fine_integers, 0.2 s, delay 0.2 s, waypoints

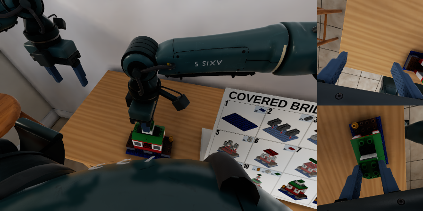R 300 141 161, 1 1 -100, -99 -17 -1, 31. L 321 412 220, -1 0 -100, 17 -99 0, 80. Base. Head 22 50. Camera 100 28 512, 59 24 -77, 37 -93 0
30007,14087,16101,-23934,20167,27,3065,32135,41175,21979,31273,2715,-95,7955,0,0,0,3804,8783

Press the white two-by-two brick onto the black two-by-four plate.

30013,14106,15038,-23873,20312,-96,0,32147,41159,21932,31265,2707,-146,7955,-7,45,0,3791,8781
